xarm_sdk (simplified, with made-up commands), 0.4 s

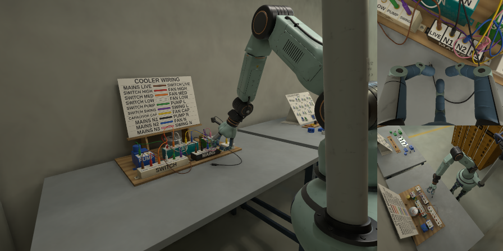R 535 -59 894, 47 22 -85, 2 -97 -24, 23, tips 0 -20 133, 17 10 132, -16 10 133. Base. Camera -175 567 1227, 82 -53 -22, -55 -83 -6
arm.set_servo_cartesian([534.7, -58.6, 894.0, -164.3, -27.6, -6.5])
arm.set_gripper_position(136)
arm.move_thumb(0.0, -19.6, 132.7)
arm.move_index(16.8, 10.1, 132.2)
arm.move_middle(-16.4, 9.5, 132.5)
base.move(0.0, 0.0, 0.0)

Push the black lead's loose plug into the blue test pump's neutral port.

arm.set_servo_cartesian([525.2, -57.6, 883.5, -156.7, -18.0, -22.2])
arm.set_gripper_position(135)
arm.move_thumb(0.0, -20.1, 132.8)
arm.move_index(16.8, 10.0, 132.3)
arm.move_middle(-16.3, 9.4, 132.6)
base.move(0.0, -0.1, 0.0)
